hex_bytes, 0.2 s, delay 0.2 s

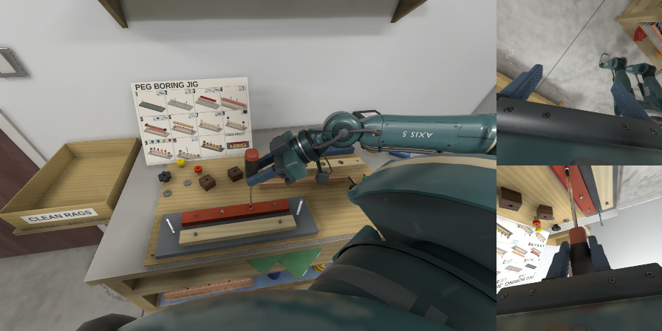R 10 317 321, -79 62 4, -4 2 -100, 30. L -558 210 -189, 0 100 0, 81 0 59, 110. Base. Head -36 42. Camera 499, 0 67 74, 100 0 0

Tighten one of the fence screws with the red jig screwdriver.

7BD7F57D07C27FB7AFFEF800800800800800800000800800800800800
